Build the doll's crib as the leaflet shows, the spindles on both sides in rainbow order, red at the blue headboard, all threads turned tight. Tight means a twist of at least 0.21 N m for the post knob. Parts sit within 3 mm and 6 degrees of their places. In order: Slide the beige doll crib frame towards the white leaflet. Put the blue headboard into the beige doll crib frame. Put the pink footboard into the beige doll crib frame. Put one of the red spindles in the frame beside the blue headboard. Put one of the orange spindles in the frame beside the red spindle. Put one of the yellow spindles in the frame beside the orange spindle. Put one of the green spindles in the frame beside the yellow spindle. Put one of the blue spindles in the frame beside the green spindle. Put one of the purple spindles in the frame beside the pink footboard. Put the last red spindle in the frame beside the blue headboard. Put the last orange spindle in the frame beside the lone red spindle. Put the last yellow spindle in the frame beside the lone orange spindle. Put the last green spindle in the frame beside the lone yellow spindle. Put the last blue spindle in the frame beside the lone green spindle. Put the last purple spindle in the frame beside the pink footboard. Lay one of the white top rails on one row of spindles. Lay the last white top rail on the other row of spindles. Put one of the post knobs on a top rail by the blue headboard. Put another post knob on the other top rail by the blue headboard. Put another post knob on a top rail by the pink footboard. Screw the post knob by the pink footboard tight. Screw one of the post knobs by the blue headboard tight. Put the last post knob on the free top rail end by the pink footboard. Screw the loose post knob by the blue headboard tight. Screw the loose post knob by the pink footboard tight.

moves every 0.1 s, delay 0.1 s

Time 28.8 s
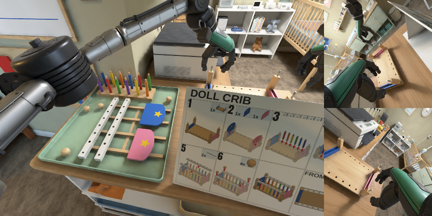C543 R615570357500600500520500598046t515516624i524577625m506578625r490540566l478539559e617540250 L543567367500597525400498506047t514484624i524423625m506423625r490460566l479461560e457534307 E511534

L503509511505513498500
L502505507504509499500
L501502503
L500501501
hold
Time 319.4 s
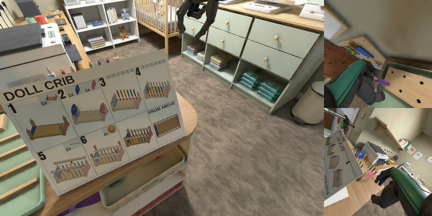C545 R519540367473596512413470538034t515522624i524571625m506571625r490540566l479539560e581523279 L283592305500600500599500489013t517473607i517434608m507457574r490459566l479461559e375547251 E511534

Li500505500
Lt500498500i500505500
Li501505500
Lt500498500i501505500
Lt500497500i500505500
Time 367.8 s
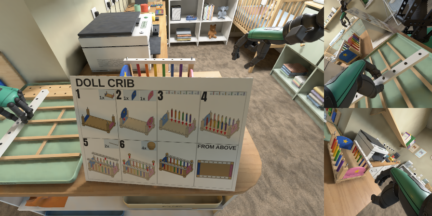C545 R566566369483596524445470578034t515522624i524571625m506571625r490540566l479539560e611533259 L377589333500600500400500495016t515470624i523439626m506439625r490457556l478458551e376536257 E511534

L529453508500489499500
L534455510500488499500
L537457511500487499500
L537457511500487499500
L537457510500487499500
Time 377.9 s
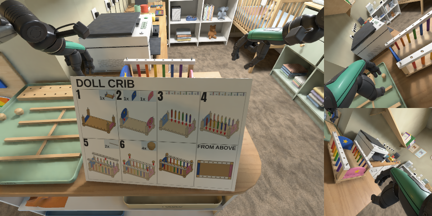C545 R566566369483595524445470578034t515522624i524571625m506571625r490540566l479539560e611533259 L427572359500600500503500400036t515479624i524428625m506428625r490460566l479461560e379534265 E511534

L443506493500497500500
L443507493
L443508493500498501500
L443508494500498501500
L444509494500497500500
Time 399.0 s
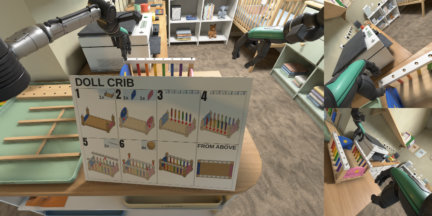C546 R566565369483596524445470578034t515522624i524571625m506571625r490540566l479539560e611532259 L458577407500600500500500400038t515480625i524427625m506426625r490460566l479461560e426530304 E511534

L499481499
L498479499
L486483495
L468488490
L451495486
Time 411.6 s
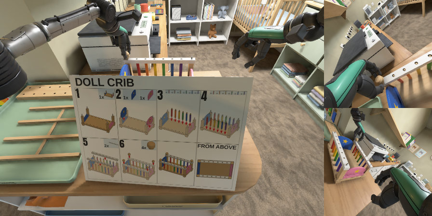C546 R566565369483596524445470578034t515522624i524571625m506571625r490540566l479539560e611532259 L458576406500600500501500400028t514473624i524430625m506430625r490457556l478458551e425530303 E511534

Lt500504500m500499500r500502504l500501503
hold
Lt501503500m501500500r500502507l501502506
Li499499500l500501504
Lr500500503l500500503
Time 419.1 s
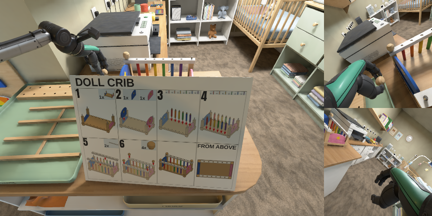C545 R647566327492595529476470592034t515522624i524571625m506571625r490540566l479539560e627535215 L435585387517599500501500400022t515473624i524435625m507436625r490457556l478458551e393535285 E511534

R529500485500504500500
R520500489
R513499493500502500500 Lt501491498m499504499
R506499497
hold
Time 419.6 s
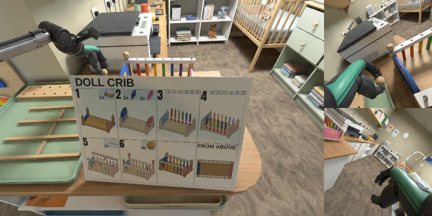C545 R657566322493595529480470593034t515522624i524571625m506571625r490540566l479539560e627535214 L435585387517599500501500400022t515472624i524435625m506436625r490457556l478458551e393535285 E511534

hold
hold
B500502504
B499509515
R499499500 B497518532
B494527549
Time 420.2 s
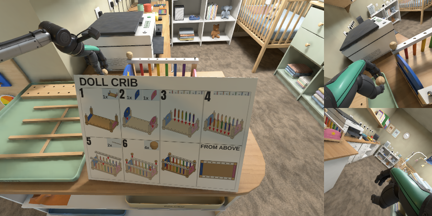C545 R657567322493595529481470593034t515522624i524571625m506571625r490540566l479539560e626535214 L434585387516599500501500400022t516472624i524435625m506436625r490457556l478458551e391535285 E511534

B493534562
B492539569
B492541573
B491540572
B492536566
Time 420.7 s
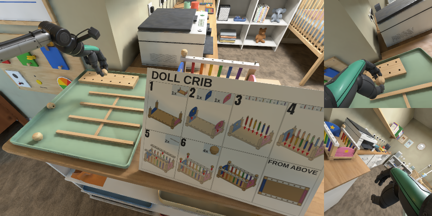C546 R657566322493596529480471593034t515522624i524571625m506571625r490540566l479539560e627535214 L435585387517599500501500400022t516472624i524435625m506436625r490457556l478458551e393535284 E511534

B494530554
B496522540
B498513522
hold
hold
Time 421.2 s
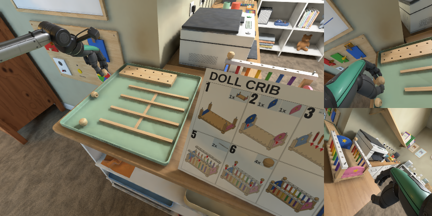C546 R657565322494596529480471594034t515522624i524571625m506571625r490540566l479539560e628535214 L435585387517598500501500400022t516472624i524435625m506436625r490457556l478458551e394535285 E511534

hold
hold
hold
L499511499
L500523499
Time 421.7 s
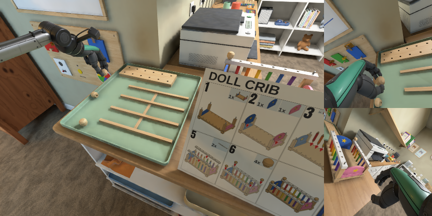C545 R657565322493596529480470593034t515522624i524571625m506571625r490540566l479539560e627535214 L435586387517599500501500400022t516472624i524435625m506436625r490457556l478458551e393535285 E511534

L500536498
L499541498
L498540498
L498533498
L499522499
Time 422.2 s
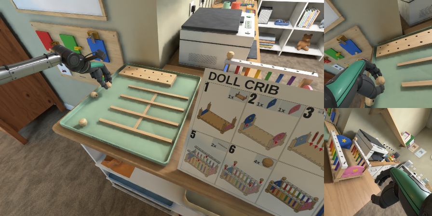C546 R657566322493596529480470593034t515522624i524571625m506571625r490540566l479539560e627535214 L434604386517599500501500400022t516472624i524435625m506436625r490457556l478458551e394541285 E511534

L500514499
L500508500
L500507500500499500500
L500504500
hold
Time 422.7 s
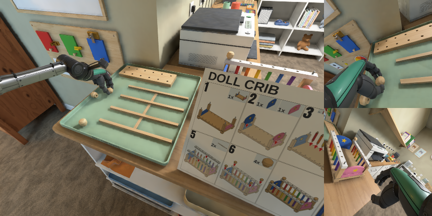C545 R657566322493596529480470593034t515522624i524571625m506571625r490540566l479539560e627535214 L434610386517599500502500400022t516472624i524435625m506436625r490457556l478458551e394543285 E511534

Lt500491498i499505499m501504499
hold
hold
L500500500t500495499i499502499m500502499
Lt501500500i500499500m499500500
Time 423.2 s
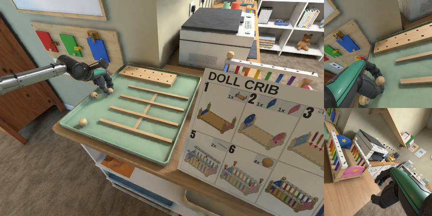C545 R657566322493596529480470593034t515522624i524571625m506571625r490540566l479539560e627535214 L434610386517599500502500400023t515473624i523435625m507436626r490457556l478458551e394543285 E511534

Lt500501500m499499500
Lt500502500i500499500m500498500
L500500500500500501500t500502500i500498500m500498500
L501500500500500503500t500503500i500497500m500497500
L502499500500500508500t500505500i500494500m500493500r500500503l500501503e505494506
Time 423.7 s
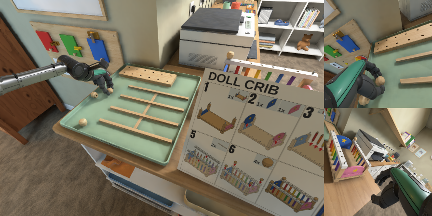C546 R657566322493596529480470593034t515522624i524571625m506571625r490540566l479539560e627535214 L434610386516599500502500400028t516476624i524432626m506433626r490457556l478458551e395543286 E511534

L503499499500500514500t500503500r500501504
L504499499499500517500r500503504l501502506
L505500499499500518500t500501500r500502505
L504499501500500518500r500501505l500500503
L504500500500500518500r500499503l500500502
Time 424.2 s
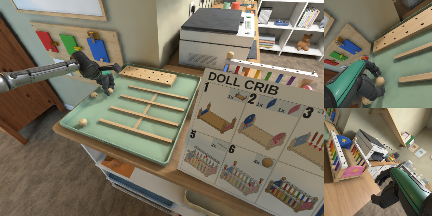C545 R657566322493596529480470593034t515522624i524571625m506571625r490540566l479539560e627535214 L435610386485599500502500400037t515479624i523427625m506427626r490460564l478460557e399540290 E511534

L504500500500500517500r500500502l500500502
L503500500499500517500r500500502
L503501500499500518500
L504501500500500518500
L504502499500500517500e519498512
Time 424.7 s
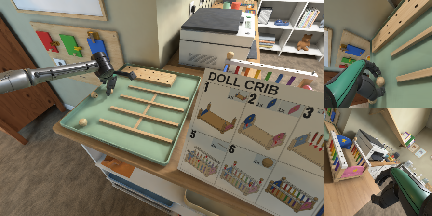C545 R657566322493596529480470593034t515522624i524571625m506571625r490540566l479539560e627535214 L435610386456590499502500400037t515479624i523427625m506427626r490460566l478461559e407540296 E511534

L503501500500500516500
L502500500500500511500
hold
hold
hold
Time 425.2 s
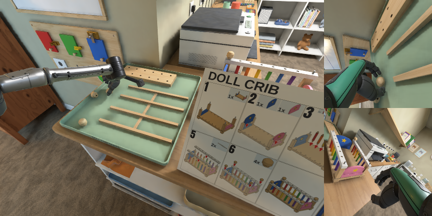C546 R657565322493595529480470593034t515522624i524571625m506571625r490540566l479539560e627535214 L435610386446584499502500400037t515479624i523427625m506427626r490460566l478461559e412540299 E511534

Lt500496500i500505500m500506499
L501500499
Lt500496500i500505500m500506500
Lt499496500i500505500m500504500
hold
Lt500496500m500501500
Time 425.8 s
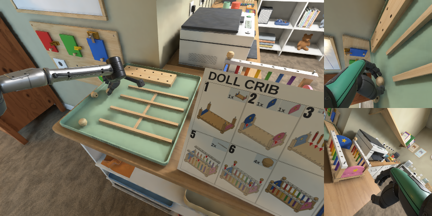C546 R657566322493596529480470593034t515522624i524571625m506571625r490540566l479539560e627535214 L435610386446584499502500400025t515474624i524434626m506434625r490460566l478461559e412540299 E511534

Lt501497499m500502499
Lt501493498i500504498m500504498r500500497l501500498
Lt501491498i499505498m500505498
Lr500500497l501500497
Lm500505499r500500497
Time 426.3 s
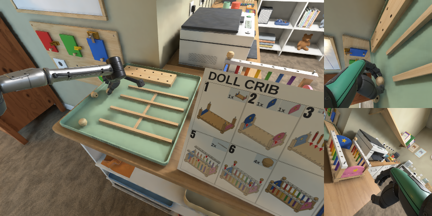C546 R657566322493596529480470593034t515522624i524571625m506571625r490540566l479539560e627535214 L435610386446584499502500400022t515473624i524436625m506435625r490460564l479460557e412540299 E511534

Lr500500497l501500498
Lr500500497l500500498
hold
Lr500499497l500500498
hold
Lt500491498r500499498l500499498
hold
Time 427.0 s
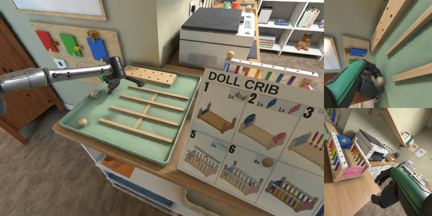C546 R657566322493596529480470593034t515522624i524571625m506571625r490540566l479539560e627535214 L435610386446584499502500400022t515473624i523436625m506436625r490459558l479460553e412540299 E511534

Lr499499499
hold
L499498500500500499500r500499499l500499499
L499495500500500497500
L499493500500500494500
L498494500500500490500
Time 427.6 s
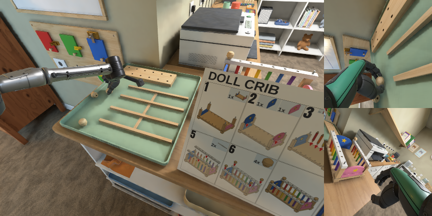C546 R657566322493596529480470593034t515522624i524571625m506571625r490540566l479539560e627535214 L435609386448585499502500400022t515473624i523436625m507436625r490458556l478458551e411539298 E511534

L497495499500500486500
L496497499500500482500
L495498500500500480500
L495498500500500480500
L496498500501500480500
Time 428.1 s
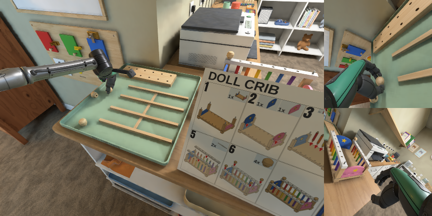C546 R657566322493595529480470593034t515522624i524571625m506571625r490540566l479539560e627535214 L435608386473596499502499400022t515473624i523436625m507436625r490458556l478458551e402539292 E511534

L496499500501500480500
L495499500501500480500e485501487
L495499500501500479500e487501489
L495500499500500479500
L495501499500500480500
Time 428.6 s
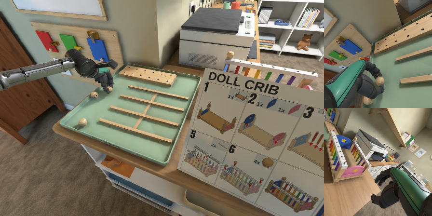C545 R657566322493595529480470593034t515522624i524571625m506571625r490540566l479539560e627535214 L434607386508600500502500400022t515473624i523436625m507436625r490458556l478458551e395541286 E511534

L495501500500500480500
L496501500501500480500
L495501500501500480500
L495502500501500481500
L496502500500500483500
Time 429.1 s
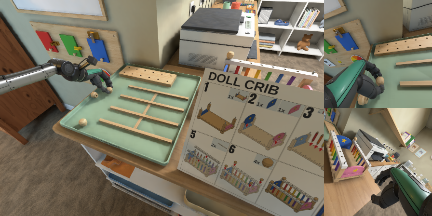C545 R657566322493596529480470593034t515522624i524571625m506571625r490540566l479539560e627535214 L434608386541591501502500400022t515473624i523436625m507436625r490458556l478458551e392545282 E511534

L497502500500500486500
L499501500500500491500
L499502499500500495500
L500501499500500497500
hold
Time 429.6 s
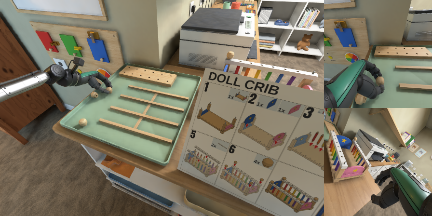C545 R657566322493596529480470593034t515522624i524571625m506571625r490540566l479539560e627535214 L433608386557582501501500400022t515473624i523436625m507436625r490458556l478458551e391549281 E511534

hold
L500501500
L500503500
L500503500
L501502500i500503500r499499499
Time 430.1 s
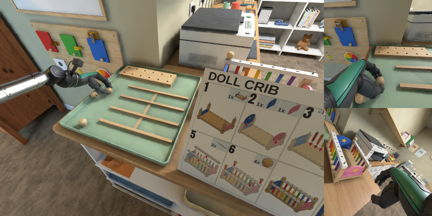C545 R657566322493596529480470593034t515522624i524571625m506571625r490540566l479539560e627535214 L433609386558582501501500400022t515473624i523436625m507436625r490458556l478458551e392550281 E511534

hold
L500502499
hold
hold
hold
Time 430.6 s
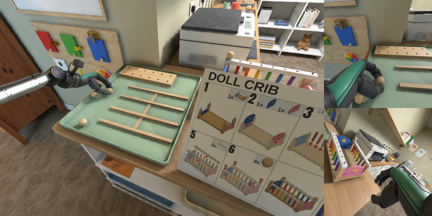C545 R657566322493595529480470593034t515522624i524571625m506571625r490540566l479539560e627535214 L434609386558582501502500400022t516472624i524435626m507436625r490457556l478458551e392550281 E511534

Lt500496499i500502499m500503499
Lt500501500i500501500m500501500
Li500499500m500499500
Lt500502500i500498500m500498500
Lt500502500i500498500m500497500
Lt500503500i500497500m500497500
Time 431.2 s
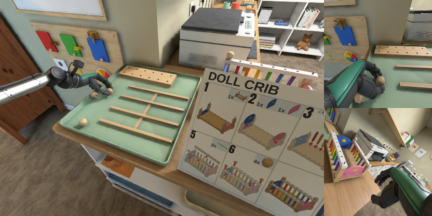C545 R657566322493596529480470593034t515522624i524571625m506571625r490540566l479539560e627535214 L434610386557582501501500400026t515474624i524433626m507434625r490457556l478458551e392550281 E511534

Lt500505500i500494500m500494500r500501504l500501503
Lt500504500r500501503
Lr500502506l501502506
Lr500501504l501501503
Lr500500504l500500503
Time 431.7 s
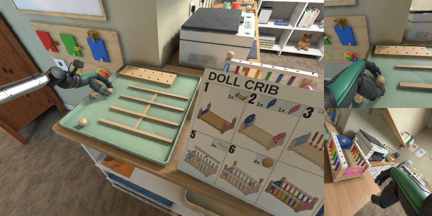C545 R657566322493595529480470593034t515522624i524571625m506571625r490540566l479539560e627535214 L434610386557582501501500400037t515479624i524427626m507427625r490459561l478460556e392550281 E511534

Lr500500502l500500502
Lr500500502
Lr500500502l501500501
L501499500500500504500l501500501
L502497500500500510500
L504496500500500515500r500501501
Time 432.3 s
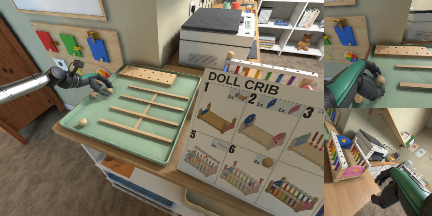C545 R657566322493596529480470593034t515522624i524571625m506571625r490540566l479539560e627535214 L434610386552585501501500400037t515479624i524427626m507427625r490459565l479461559e392548282 E511534

L504496500500500517500e502483506
L504497500500500517500
L503497500500500517500
L504499500499500518500
L504499500499500518500
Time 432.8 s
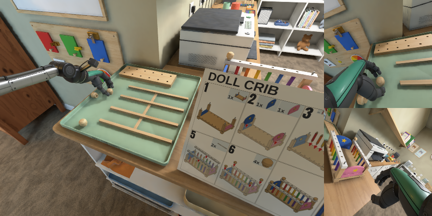C545 R657566322493596529480470593034t515522624i524571625m506571625r490540566l479539560e627535214 L434609386525597500502500400037t515479624i524427626m507427625r490460566l479461559e393542285 E511534

L504499500500500518500
L504499500500500517500
L503499500500500513500
L502499500500500507500
L500500500500500503500
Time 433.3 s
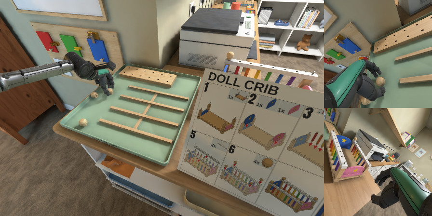C545 R657566322493596529480470593034t515522624i524571625m506571625r490540566l479539560e627535214 L434609386502600500502500400037t515479624i524427626m507427625r490460566l479461559e397540288 E511534

hold
hold
hold
L501500498t500496500i499506500m500505500
L501500497
Lt500496501i500506500m500505500
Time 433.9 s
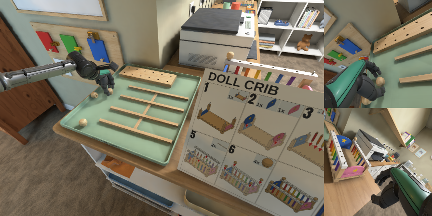C545 R657566322493596529480470593034t515522624i524571625m506571625r490540566l479539560e627535214 L435609386500600500502500400033t515477624i524430626m507430625r490460566l479461559e397540288 E511534

L500500499t500497501i500505500m500505500
Lt500496500
Li500503499
Lt500492498i500504499m499503499r500499498l500500499
Lt500490498i499505499m499505498r500500497l500500497
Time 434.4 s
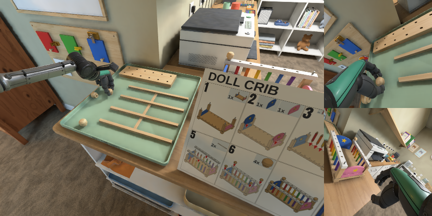C545 R657566322493596529480470593034t515522624i524571625m506571625r490540566l479539560e627535214 L435609386500600500502500400023t516474625i524436625m507435626r490460566l479461559e396540288 E511534

Lt500492498i499504499r500500497
Lt500495498r500500497l501499498
Lt500495499i500503499m500503499r500500497l501499498
L500498500t500495499i500502500r500499498l500499498
L500495500t500493499m500504499r500499498
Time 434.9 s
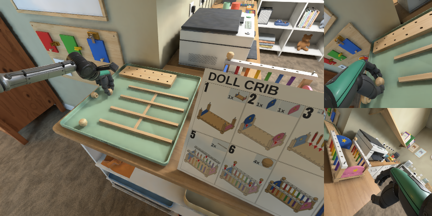C545 R657566322493596529480470593034t515522624i524571625m506571625r490540566l479539560e627535214 L435609385500600500502500400022t515473624i524437625m506435625r490460561l479459555e397540288 E511534

L500492500l500500499
L500490500t500494499r500499498
L500492500t500496499m500503499r500499499
L500495500
Lr500500501l500500501
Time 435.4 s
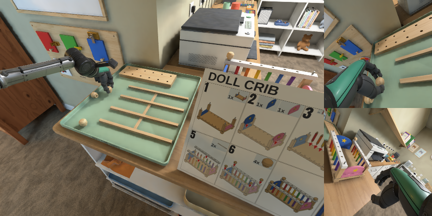C545 R657566322493595529480470593034t515522624i524571625m506571625r490540566l479539560e627535214 L435606386500600500502500400022t515473624i524437626m506435626r490458559l478459554e396539288 E511534

Lt500497499i500501499m501502499r500501502
Lr500501502l501501502
Lr500500502
Lt501494499i499502500m500503499r500500501
L500498499t501492499i499503500m499504499r500499499l500499499
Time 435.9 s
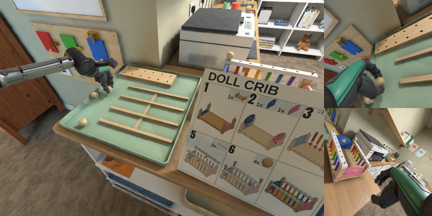C545 R657566322493596529480470593034t515522624i524571625m506571625r490540566l479539560e627535214 L435606386500600500502500400023t515474624i524437625m507435625r490459562l479460556e396539288 E511534

L500492499r500499497l500499498
L500482500
L502466500t500495499l500500498e498487499
L508454498500502500500t500496499m500503499l500500499e498483499
L524457495500505500500i500502499r500500501l500500501e502485502
